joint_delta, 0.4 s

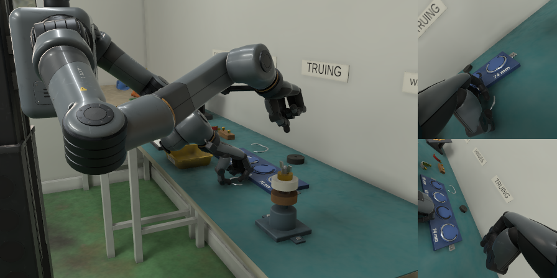R joints 9 64 -10 127 57 -53 -4, 563 -245 199, 34 -1 -94, 69 68 25, 0, tips 23 43 81, 23 47 124, 6 44 75, -13 40 67. L joints 51 17 -86 97 10 -95 110, 482 -85 3, 10 2 -100, -96 -25 -10, 9, tips 16 -27 109, 25 -60 109, 6 -43 75, -13 -40 67. Torso joints 653. Camera 154 -1088 433, 23 93 -27, 97 -25 -1

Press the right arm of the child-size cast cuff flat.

R505499496495501499499500t500501499i500500500m500500500r500501500 L498500498493497502501491t504485496i500500500m500500500r500500500
